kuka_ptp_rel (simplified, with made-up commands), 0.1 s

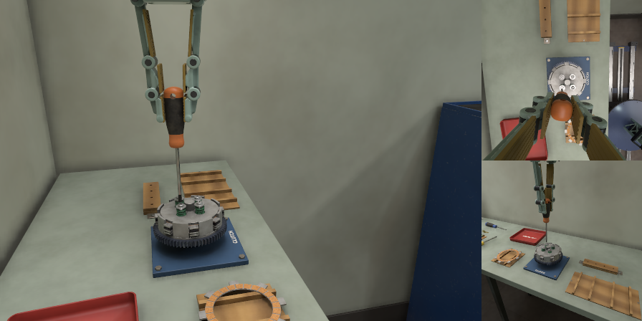R joints 0 32 98 0 49 61, 803 7 278, 0 0 -100, -87 -50 0, 31. Torso joints 153. Base. Camera 429 524 395, 42 -85 -32, -90 -44 0

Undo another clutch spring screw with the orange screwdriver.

PTP_REL {A1 0.03, A2 -0.01, A3 0.01, A4 -0.09, A5 0.03, A6 8.56}
GRIP(21.4)
